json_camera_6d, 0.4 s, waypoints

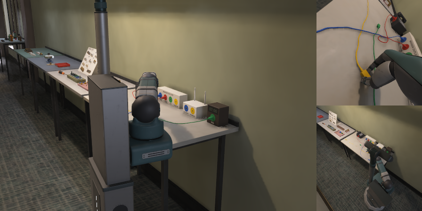R -55 67 2080, 9 99 14, -11 -13 98, 6, tips 16 32 124, 15 63 125, 6 44 67. Base. Camera 683, 0 -96 -29
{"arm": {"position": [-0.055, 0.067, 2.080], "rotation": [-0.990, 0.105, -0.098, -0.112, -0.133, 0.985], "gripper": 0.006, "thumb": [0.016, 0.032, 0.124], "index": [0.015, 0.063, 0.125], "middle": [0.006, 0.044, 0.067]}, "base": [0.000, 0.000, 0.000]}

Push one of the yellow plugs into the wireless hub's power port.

{"arm": {"position": [-0.055, 0.066, 2.086], "rotation": [-0.904, 0.310, -0.294, -0.344, -0.118, 0.932], "gripper": 0.000, "thumb": [0.016, 0.037, 0.123], "index": [0.015, 0.059, 0.124], "middle": [0.006, 0.044, 0.067]}, "base": [0.000, 0.000, 0.000]}
